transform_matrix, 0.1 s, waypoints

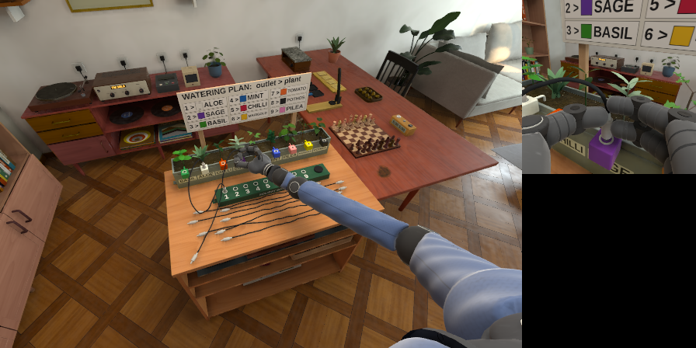R 992 -40 164, 81 58 -12, 58 -81 2, 0, tips 0 -13 158, 15 7 160, -15 13 160. Base. Camera 135 -18 921, 68 -10 -73, -14 -99 0
matrix: 0.088 0.584 0.807 0.992 0.089 -0.811 0.578 -0.040 0.992 0.020 -0.124 0.164; gripper: 0.000; thumb: 0.000 -0.013 0.158; index: 0.015 0.007 0.160; middle: -0.015 0.013 0.160
base: 0.000 0.000 0.000

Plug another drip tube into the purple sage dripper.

matrix: 0.095 0.581 0.808 0.991 0.088 -0.814 0.575 -0.040 0.992 0.016 -0.129 0.153; gripper: 0.001; thumb: 0.000 -0.010 0.156; index: 0.015 0.004 0.159; middle: -0.015 0.010 0.158
base: 0.001 0.001 0.000
